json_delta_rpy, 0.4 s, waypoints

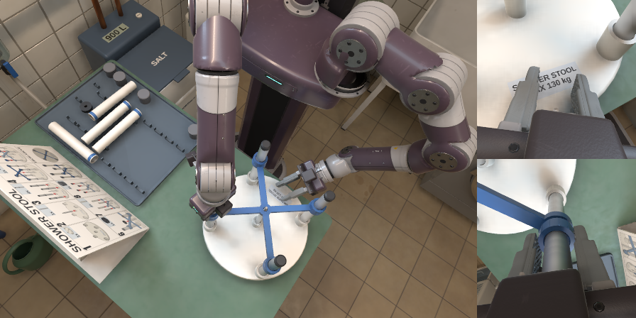R 437 125 209, 0 0 -100, 99 -16 0, 37. L 216 237 46, 71 -47 -53, -55 -83 0, 36. Base. Camera 617 243 968, -39 -18 -90, -60 79 10

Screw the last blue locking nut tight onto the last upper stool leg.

{"right": {"position": {"x": -0.1, "y": 1.2, "z": -2.5}, "rotation": {"roll": 0.4, "pitch": -0.1, "yaw": -52.2}, "grip": 0.00}, "left": {"position": {"x": 0.4, "y": 1.0, "z": -4.4}, "rotation": {"roll": 0.3, "pitch": 0.7, "yaw": 0.0}}}
